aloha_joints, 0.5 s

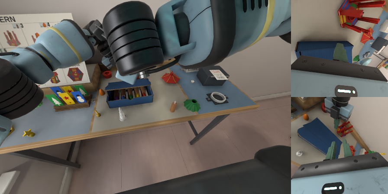R joints 153 19 -98 118 -117 87 41, 537 -27 214, 80 0 -61, 53 -50 69, 22. L joints 130 4 -93 37 -60 77 31, 688 -1 95, 0 -49 -87, -1 -87 49, 0. Torso joints 296. Base. Camera 225 -14 394, 66 -12 -74, -19 -98 0
[2.262, 0.067, -1.630, 0.651, -1.040, 1.337, 0.535, 0.00, 2.675, 0.333, -1.714, 2.057, -2.045, 1.516, 0.715, 0.20, 0.296, 0.000, 0.000, 0.000]

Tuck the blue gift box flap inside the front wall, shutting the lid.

[2.261, 0.067, -1.631, 0.651, -1.041, 1.336, 0.535, 0.00, 2.687, 0.337, -1.703, 2.150, -2.061, 1.573, 0.801, 0.65, 0.296, 0.000, 0.000, 0.000]
